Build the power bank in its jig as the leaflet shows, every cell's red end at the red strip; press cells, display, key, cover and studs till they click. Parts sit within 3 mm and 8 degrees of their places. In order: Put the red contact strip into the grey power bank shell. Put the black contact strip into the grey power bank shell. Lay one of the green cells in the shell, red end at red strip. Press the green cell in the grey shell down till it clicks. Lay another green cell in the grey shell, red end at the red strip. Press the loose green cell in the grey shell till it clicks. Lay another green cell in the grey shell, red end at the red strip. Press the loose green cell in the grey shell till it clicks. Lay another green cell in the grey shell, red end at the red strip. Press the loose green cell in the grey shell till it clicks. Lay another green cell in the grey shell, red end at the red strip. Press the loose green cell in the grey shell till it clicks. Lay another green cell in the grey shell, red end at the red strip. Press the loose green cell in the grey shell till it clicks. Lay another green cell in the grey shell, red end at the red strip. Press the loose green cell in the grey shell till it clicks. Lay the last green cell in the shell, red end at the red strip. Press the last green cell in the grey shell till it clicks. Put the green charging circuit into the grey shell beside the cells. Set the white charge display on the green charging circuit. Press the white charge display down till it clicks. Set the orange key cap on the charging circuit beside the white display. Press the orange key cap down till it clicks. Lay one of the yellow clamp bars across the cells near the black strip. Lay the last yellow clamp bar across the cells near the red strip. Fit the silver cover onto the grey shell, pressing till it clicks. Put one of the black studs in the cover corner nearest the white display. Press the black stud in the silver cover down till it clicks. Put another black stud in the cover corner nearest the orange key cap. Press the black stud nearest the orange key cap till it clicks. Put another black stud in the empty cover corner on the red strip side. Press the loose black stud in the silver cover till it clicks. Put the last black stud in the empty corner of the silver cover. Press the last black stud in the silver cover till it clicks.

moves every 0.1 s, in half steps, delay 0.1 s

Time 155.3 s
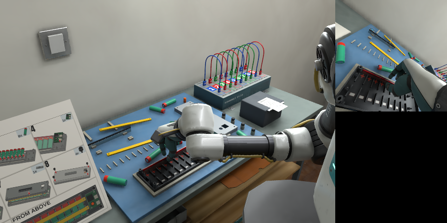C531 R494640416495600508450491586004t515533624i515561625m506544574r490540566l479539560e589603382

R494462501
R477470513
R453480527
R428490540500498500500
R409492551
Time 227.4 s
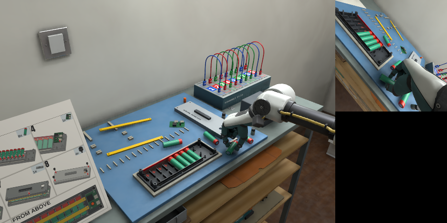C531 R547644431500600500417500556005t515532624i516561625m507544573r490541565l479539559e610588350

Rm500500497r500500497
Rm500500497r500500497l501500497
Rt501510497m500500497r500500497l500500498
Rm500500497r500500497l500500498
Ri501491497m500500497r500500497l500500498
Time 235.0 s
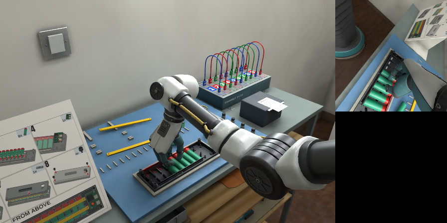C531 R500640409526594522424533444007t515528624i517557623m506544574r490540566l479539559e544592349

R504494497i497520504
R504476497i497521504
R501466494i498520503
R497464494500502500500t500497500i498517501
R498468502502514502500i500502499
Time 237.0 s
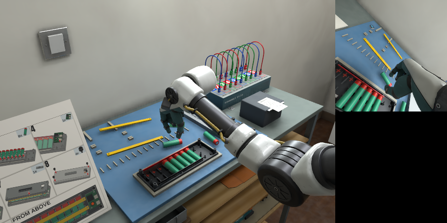C531 R500632434505600499447504585015t515526624i515569625m506544574r490540566l479539559e552597348

R501512524505552511500
R500510516503538508500
R499504508501522504500
R500500502502508502500
hold
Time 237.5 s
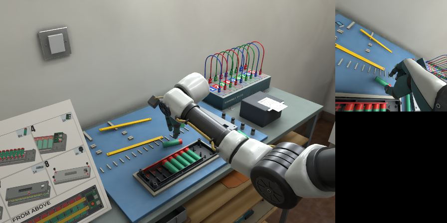C531 R499634438500600500467500595015t515526624i515569625m506544574r490540566l479539559e549597347

hold
hold
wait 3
R499516496500502500500
R499536496500504500500
R497544494
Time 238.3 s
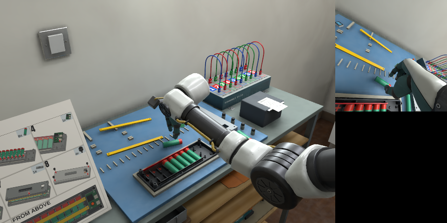C531 R499637437500600500468500595015t515526624i515569625m506544574r490540566l479539559e549597346

R499532496
R501520496
R502510498t500503500i500496500
R500504498
Rt500503500i500496500
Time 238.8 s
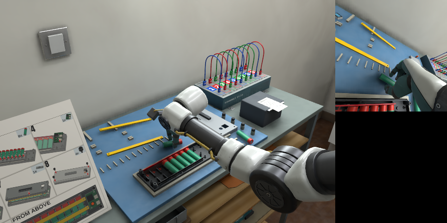C531 R499644437500600500469500595013t515527624i515567625m506544574r490540566l479539559e549598345

Rt500503500i500495500
Rt500503500
Rt500503500i500495500
Rt500504500i501495500
Rt500501500i500499500
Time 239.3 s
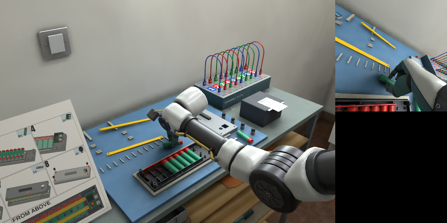C531 R499644437500600500469500595007t515531624i515561626m506544574r490540566l479539559e548598345

Rt500505499i501495498m500500499
Rt500509497i501491496m500500497r500500497l500500497
Rt501509497l501500497
Rt501510497i501491497m500500497r500500497
Rm500500497r500500497l501501498
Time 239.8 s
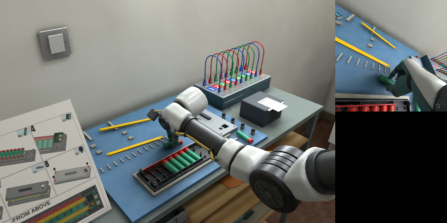C531 R499644437500600500469500595005t515532624i516559625m507544571r490540563l479539556e548598345

Rm500500497l500500498
Rm500500497r500500497l500500498
Rm500500497r500501497l500500498
R501492496
R501484496m500500497r500501498l500501498
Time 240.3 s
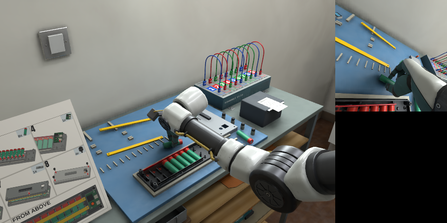C531 R499644437500600500469500595005t515532624i516559625m507544566r490541558l479540553e548598345

R500474498
R500462498
R499456492500492498500m500501498r500501499l500501499
R496452483499476494500
R494458471497458492500
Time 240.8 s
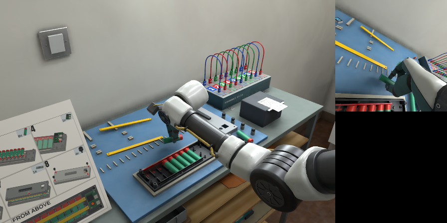C531 R499636436502600500463501593005t515532624i516559625m507545563r490542557l478542551e549598346

R491464462497444490500r500501499
R490472456496434487500
R488476454496430485500
R488480454496430485500
R488484452496430485500
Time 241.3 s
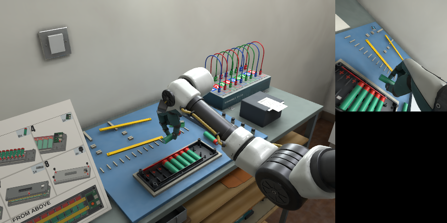C531 R497630428512599500425509566005t515532624i516559625m507545563r490543556l478542551e552597347

R488488452494432485500
R490490452494432485500
R488494452494430487500
R490498452496430487500
R490502452496432487500
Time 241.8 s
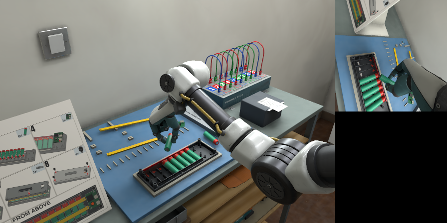C531 R495629417522597506403521512005t515532624i516559625m507545563r490543556l478542551e548595348

R490504454496432485500
R490510452496432485500
R490514452496432485500
R492522457496438487500
R494524467497452490500
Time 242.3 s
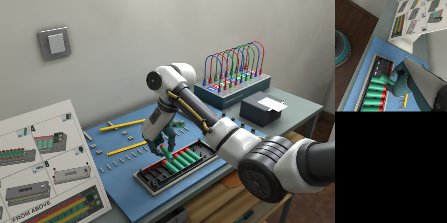C531 R493632406527595518416532457005t515532624i516559625m507545563r490543556l478542551e540593346

R497518477497470494500
R500508488
Rt502510498
hold
hold
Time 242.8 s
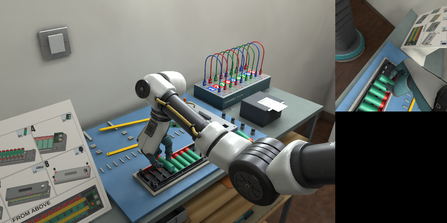C531 R492636403527594521426534442005t516532624i516559625m507545563r490543556l478542551e538592345

hold
hold
hold
R500506498502502500500
R500516498502504500500
R500522498500504500500
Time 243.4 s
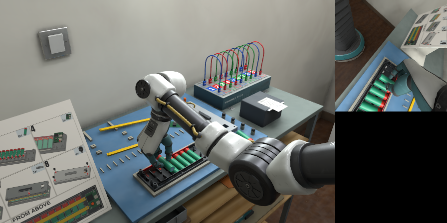C531 R492637403527594521425534443005t516532624i516559625m507545563r490543556l478542551e538593345

R500520498
R500514498
R500508498
R501502496
hold
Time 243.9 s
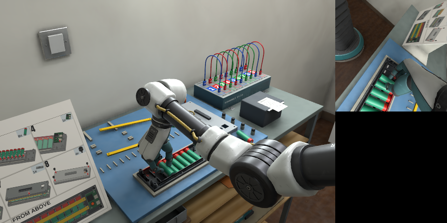C531 R492641403527594520425534444005t516532624i516559625m507545563r490543556l478542551e538593344

hold
hold
Rt500505499i500496499
Rt501500500i500499500
Rt500498500i500502500
Rt500496500i500504500
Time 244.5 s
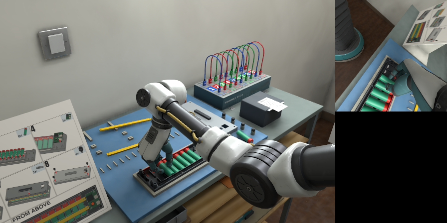C531 R492641403527594520425534444006t516531625i516560625m507545563r490543556l478542551e539593344

hold
Rm500500501r500500501
Ri500502500m500501503r500497503l500500503
Rt499500500i499502500m500499507r500498506l500499504
R500490498m500497506r500499504l501498506
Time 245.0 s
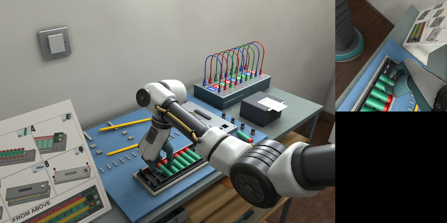C531 R492641403527594520425534444012t516528625i515565625m507545566r490540559l478541554e539593344

R500476498m499499506r500500503
R504468501m499500505r500500502l500500502
R513474506m500500502r500500502l500500502
R521486511m500500502r500500502
R521494511r500500502
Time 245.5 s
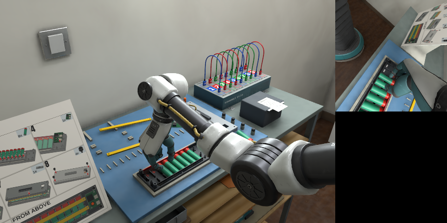C531 R494637404527594521425534444012t515528625i515566625m506543573r490540564l478540559e540593346

R515504506r500500502
R508514501l500499501
R502524498
R500526498
R499526496i500504501
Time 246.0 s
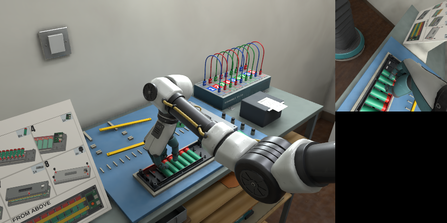C531 R496640406527594521424534444008t515528625i516558623m506543574r490540566l478539560e541593347

R503522496500500498500i499508503
Ri498512504
Ri498516504
Ri497518504
R506514499i497520504
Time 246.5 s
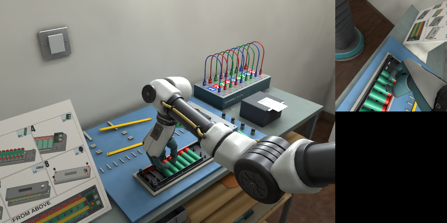C531 R496640406526594521424534444007t515528625i517556623m506543574r490540566l478539560e541592347

R506496497i497521504
R504476497i497522504
R501468494i497521503
R497466494500504500500t500498500i498518501
R504472503502518498500i500507500
